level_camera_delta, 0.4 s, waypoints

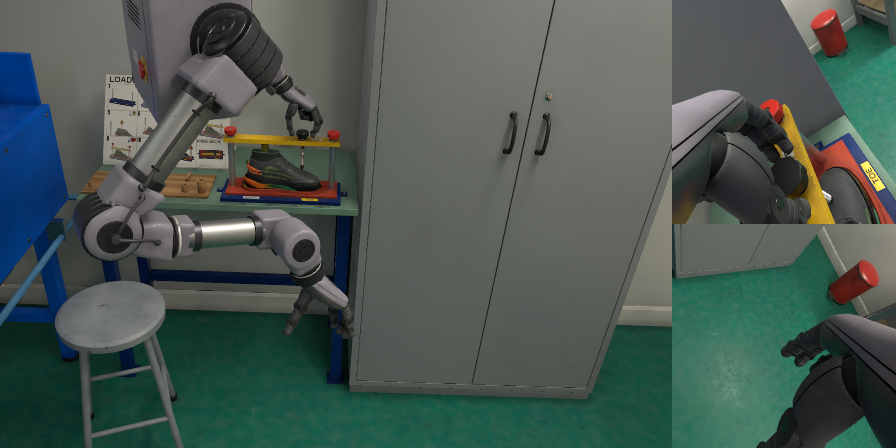R -12 809 944, -22 96 -20, 83 29 47, 96, tips 15 -12 123, 26 105 124, 5 106 125, -16 106 122, -40 102 103. L -71 701 1708, -1 100 0, -100 -1 -7, 46, tips 15 -16 124, 23 -77 125, 5 -77 125, -11 -41 65, -27 -38 58. Base. Camera 1691, 2 51 86, 100 -4 0

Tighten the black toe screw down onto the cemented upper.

R500500500t500500500i500500500 L502499500501403499499t500500500i500500500m500500500r500500501l500500501 B500500500
